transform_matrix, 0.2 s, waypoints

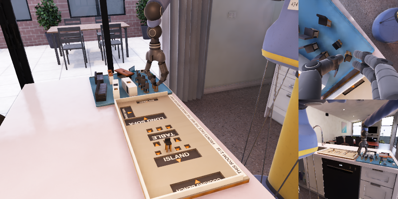R 640 -390 70, -1 2 -100, -68 73 2, 23, tips 0 -23 176, 15 22 178, -15 22 178. Base. Camera 991 678 515, -25 -86 -45, -96 29 -3
matrix: -0.732 -0.681 -0.010 0.640 -0.681 0.732 0.021 -0.390 -0.007 0.022 -1.000 0.070; gripper: 0.023; thumb: 0.000 -0.023 0.176; index: 0.015 0.022 0.178; middle: -0.015 0.022 0.178
base: 0.000 0.000 0.000

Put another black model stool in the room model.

matrix: -0.721 -0.692 -0.011 0.641 -0.692 0.721 0.022 -0.391 -0.007 0.024 -1.000 0.051; thumb: 0.000 -0.024 0.176
base: 0.000 0.000 0.001
